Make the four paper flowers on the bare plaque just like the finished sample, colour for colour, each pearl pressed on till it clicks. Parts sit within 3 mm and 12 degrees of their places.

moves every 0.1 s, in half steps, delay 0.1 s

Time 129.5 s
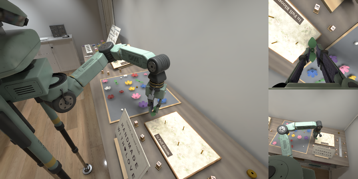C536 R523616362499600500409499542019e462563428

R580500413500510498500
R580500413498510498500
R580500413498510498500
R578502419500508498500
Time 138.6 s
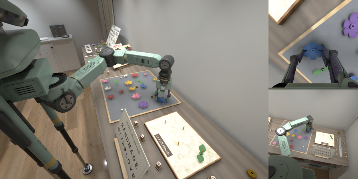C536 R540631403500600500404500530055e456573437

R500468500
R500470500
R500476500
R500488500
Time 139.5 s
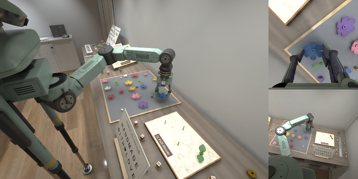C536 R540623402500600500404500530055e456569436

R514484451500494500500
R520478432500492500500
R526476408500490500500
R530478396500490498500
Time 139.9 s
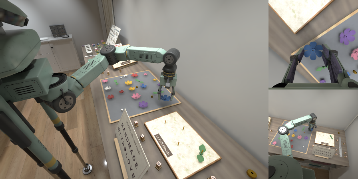C536 R543619392500600500403500526055e461567432

R534484387500488498500
R534490387500488500500
R534496387500488500500
R532498386500490500500
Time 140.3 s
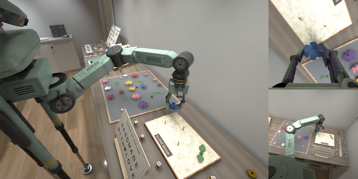C536 R550616369500600500402500517055e472565419

R532500388500490498500
R532500388500488498500
R532502386500488498500
R532502388500488500500
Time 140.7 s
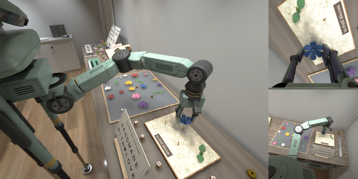C536 R556616345500600501400500509055e483565401

R532502392498490500500
R531502400500490498500
R526506416500492498500
R520512436500494498500
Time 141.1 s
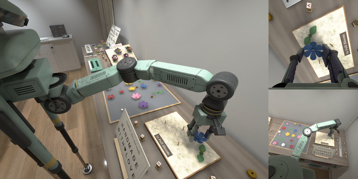C536 R563617324500600501400500502055e491568380

R514516461
R508516479498498498500
hold
hold
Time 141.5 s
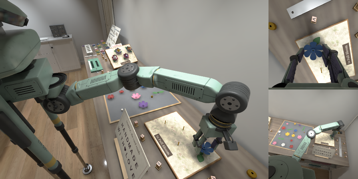C536 R565620316500600500400500499055e493570370

R500500500
hold
hold
R500508502
R500514500
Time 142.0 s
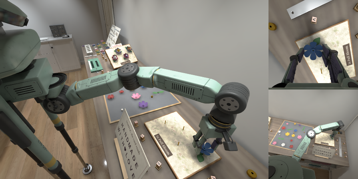C536 R565620316500600500400500499055e493570370

R500516500
R500510500
R500508502
R500510500
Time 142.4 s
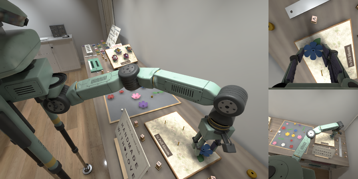C536 R565623316500600500400500499055e493571371

R500516500
R500520500
R500520500
R500518500
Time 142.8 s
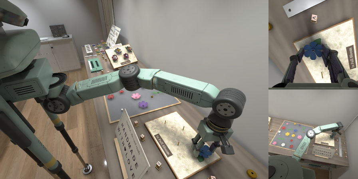C536 R565625316500600500400500499055e494573371

R500510500
R500504500
hold
hold
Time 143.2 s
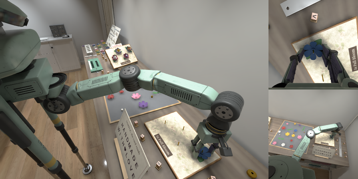C536 R565628316500600500400500499055e494574372

R500500500500500500509
hold
hold
hold
hold
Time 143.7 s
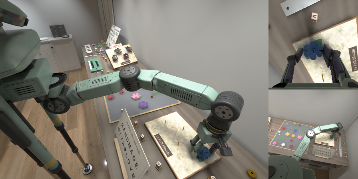C536 R565628316500600500400500499064e494574372

hold
R500490500
R500476502
R493460509
R484452523500502500495
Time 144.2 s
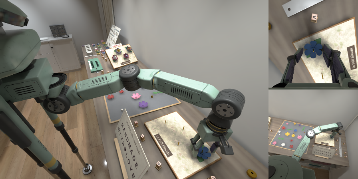C536 R565625316500600500400500499064e494573372

R469460551500506500500
R455476576500510500500
R445488593500512502500
R439496599500512502500
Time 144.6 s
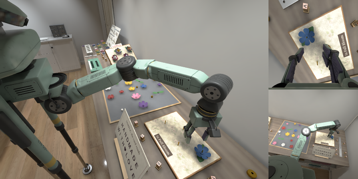C536 R558618328501600500400501504059e490567384

R436500603500512502500
R437500601500514502500
R436500603500514502500e437486599
R437500601502514502500
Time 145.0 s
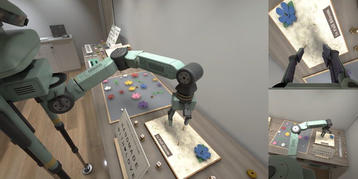C536 R545617348501600500401501514059e480565407

R436500603502514502500
R439500601500514502500
R439502601500514502500
R437502601500514502500
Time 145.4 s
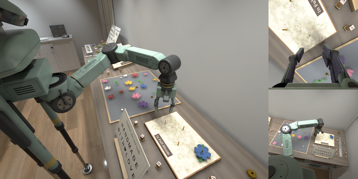C536 R532617369501600500403501523059e465563425

R437500601500512502500
R439500601500512502500
R439500601500514502500
R439500601500514502500
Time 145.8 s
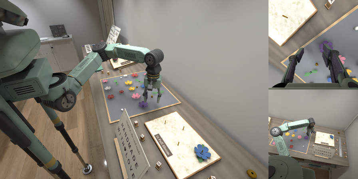C536 R519617389501600500405501532059e447565439

R439500601502514502500
R439500601502514500500
R437500601500512500500
R439500599500512502500
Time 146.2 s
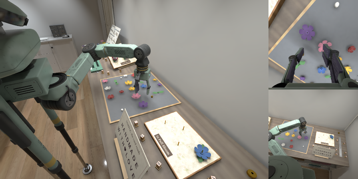C536 R507617410501600500409501542059e428568448

R439502599500514502500
R441508595502514502500
R451518580502510500500
R460528563502508500500
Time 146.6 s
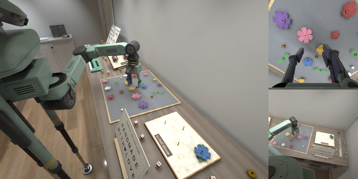C536 R494618430501600500413500550059e410573452

R479530536500506502500
R491526515
hold
R500506500502500500500
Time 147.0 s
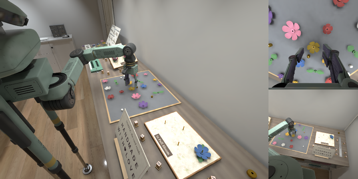C536 R490624436500600499415500553059e403578453

hold
hold
R500510500
R500520500
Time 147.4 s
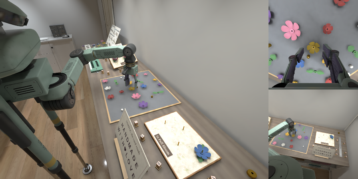C536 R490624436500600500415500553059e403578453

R502528500
R502530500
R500524500
R500514500
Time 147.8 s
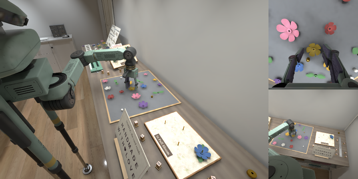C536 R490630436500600500415500553059e403580454

R500506500
hold
hold
R500500500500500500486
hold
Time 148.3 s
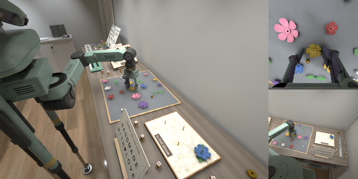C536 R490631436500600500415500553059e402581454

hold
hold
hold
hold
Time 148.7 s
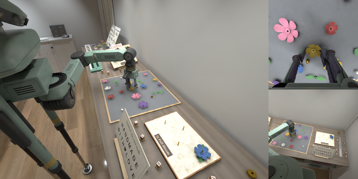C536 R490631436500600500415500553046e403581454

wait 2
R500490500
R500478500
R500468500
R500466500
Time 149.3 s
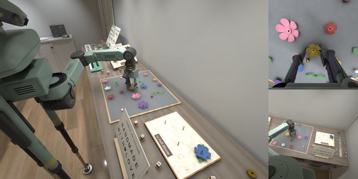C536 R490629436500600500415500553045e403580454

R500470500
R500478500
R500488500
hold
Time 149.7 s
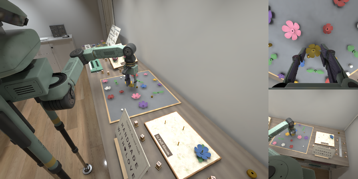C536 R490623436500600500415500553046e403577453

hold
R505496490
R514492479500502500500
R528484456500506500500
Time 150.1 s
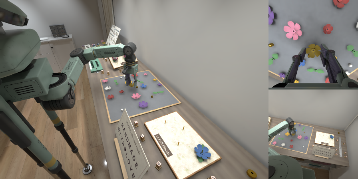C536 R491622435500600500415500553046e403577453

R540478435500508500500
R550474416500508500500
R559476407500510500500
R563484399500510500500
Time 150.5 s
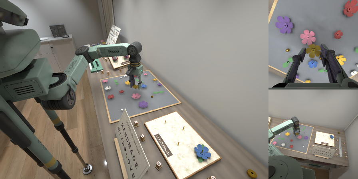C536 R499618422500600501418500557045e414573452

R564490397500510500500
R564496395498510498500
R564498397498512498500
R564500397498510500500
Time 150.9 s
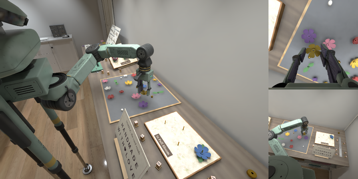C536 R513616400500600500422500563046e434569447

R563500399500510500500
R563500399500510498500
R561500399500510498500
R561500399498510498500
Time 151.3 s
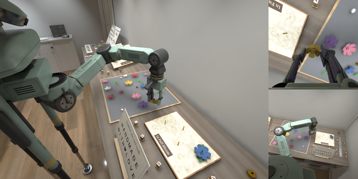C536 R526616379500600501427499569046e454568437

R564500397498512498500
R563500399500512498500
R564500397500510498500
R564500397500510498500
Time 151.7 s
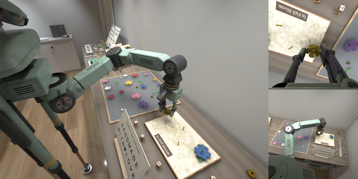C536 R539616358500600500433499574046e471567422

R563500399500510500500
R566500398500512500500
R565502400500510498500
R561502405498510496500
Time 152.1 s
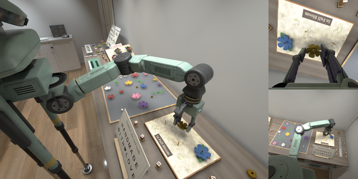C536 R552616337499600501439499579045e485568400

R556504409498510498500
R549508424500508498500
R539514441500506498500
R525516466
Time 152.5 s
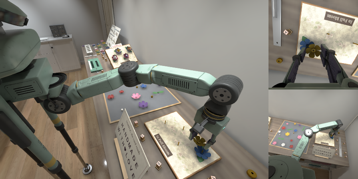C536 R562617319499600500444499583045e493571377

R516516483500502498500
R507510495
hold
hold
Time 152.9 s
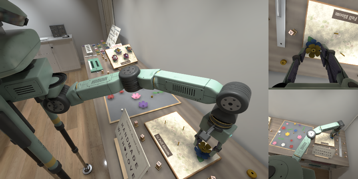C536 R565619316500600501445499583046e494573369

R500500502
hold
hold
R500508500
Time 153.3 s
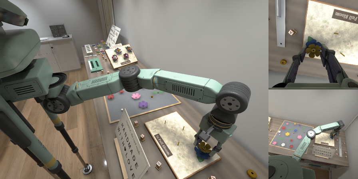C536 R565619316500600500445500583046e494573370

R500514500
R500514500498500500500
R500510500
R500508500
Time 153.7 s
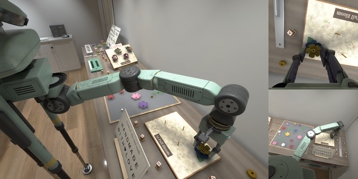C536 R565622316500600500445500583045e494574370

R500510500
R500514502
R500516502
R500512500
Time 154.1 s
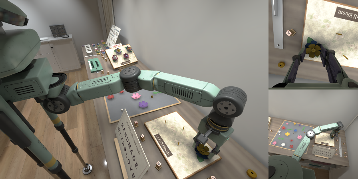C536 R565624316500600500445500583045e494575371

hold
hold
hold
R500500500500500500508
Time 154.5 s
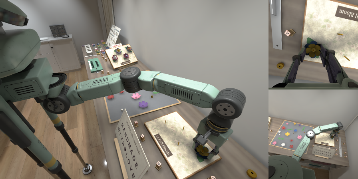C536 R565625316500600500445500583046e494576372

hold
hold
hold
hold
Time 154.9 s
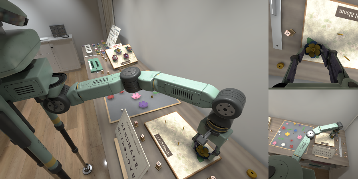C536 R565625316500600500445500583054e494576372

hold
R500488500
R500476504500500500492
R494466524
R488464547
R481472579500498500500
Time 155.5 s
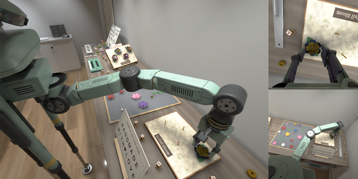C536 R564621317500600500445500583047e494574373

R475484598
R472494614500496500500
R470498614
R470500614500498502500
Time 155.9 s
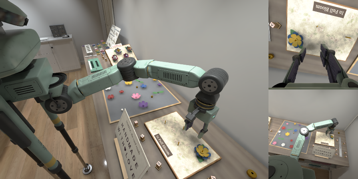C536 R560617336501600500444501583046e489570391

R470502614500498502500
R470502614500496502500
R472500612
R472500614502496502500e447492570
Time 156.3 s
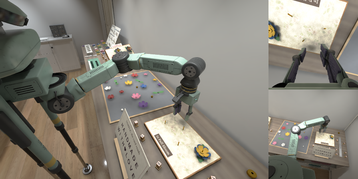C536 R554617359501600499442501581046e480570411

R469502616
R470500614
R472500610500498500500
R472500614500496500500
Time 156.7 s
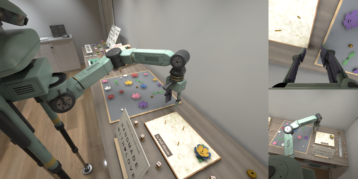C536 R548617382500600500441500580046e469569425

R470500614500496502500
R470500612500496502500
R472502612
R472502612502498500500
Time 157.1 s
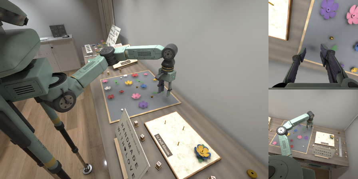C536 R541617406500600499438501579046e457571436

R471502616502496500500
R470500612
R470500612500496500500
R470500612
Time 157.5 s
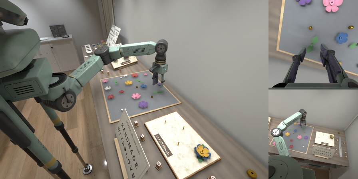C536 R535618429500600500437500577046e447572442

R472500612
R472500612502496500500
R472500612
R470502614502496500500
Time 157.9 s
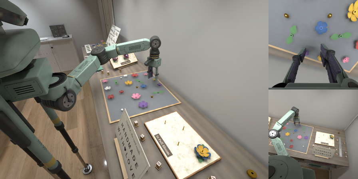C536 R529617452500600499435501576046e441573446

R472502610
R472504610500496500500
R472506610
R478518590502498500500
